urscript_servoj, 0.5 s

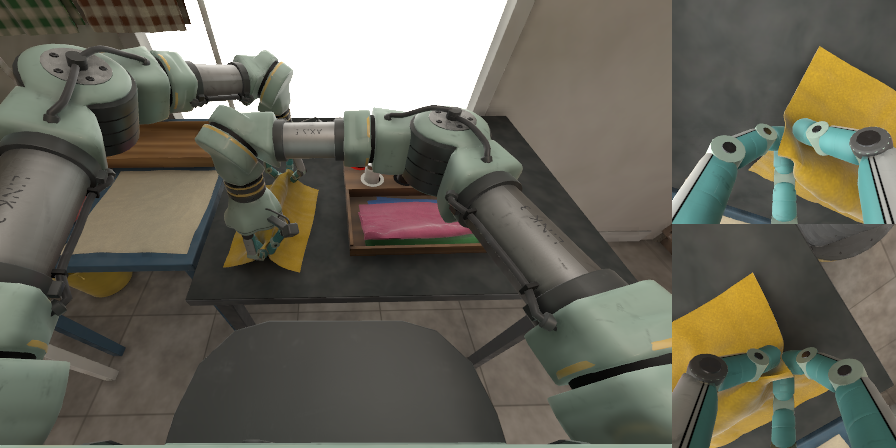R joints 89 -8 -91 82 -120 107 122, 414 143 55, -9 1 -100, -40 92 4, 2, tips 0 -11 145, 3 2 144, -11 6 144. L joints 101 14 -119 61 -94 83 -109, 642 120 56, 7 -1 -100, -60 -80 -4, 3, tips 0 17 145, 1 1 143, -9 -5 144. Torso joints 281. Base. Head 0 50. Camera 104 1 511, 64 0 -77, 0 -100 0
servoj([1.5543, -0.1364, -1.5909, 1.4308, -2.0987, 1.8728, 2.1303]) # right
rq_move(251) # right
set_thumb([0.000, -0.011, 0.145]) # right
set_index([0.003, 0.002, 0.144]) # right
set_middle([-0.011, 0.006, 0.144]) # right
servoj([1.7689, 0.2379, -2.0716, 1.0626, -1.6337, 1.4457, -1.8954]) # left
rq_move(250) # left
set_thumb([0.000, 0.017, 0.145]) # left
set_index([0.001, 0.001, 0.143]) # left
set_middle([-0.009, -0.005, 0.144]) # left
set_torso([0.281])
set_base([0.000, 0.000, 0.0000])
set_head([-0.0013, 0.8730])

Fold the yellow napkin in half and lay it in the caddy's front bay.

servoj([1.5741, -0.1315, -1.5850, 1.4416, -2.0903, 1.8871, 2.1306]) # right
rq_move(255) # right
set_thumb([0.000, -0.006, 0.143]) # right
set_index([-0.004, -0.002, 0.140]) # right
set_middle([-0.004, 0.003, 0.141]) # right
servoj([1.7840, 0.2338, -2.0705, 1.0591, -1.6262, 1.4675, -1.9027]) # left
rq_move(255) # left
set_thumb([0.000, 0.012, 0.143]) # left
set_index([-0.006, 0.003, 0.139]) # left
set_middle([-0.002, -0.002, 0.141]) # left
set_base([0.000, 0.000, 0.0007])
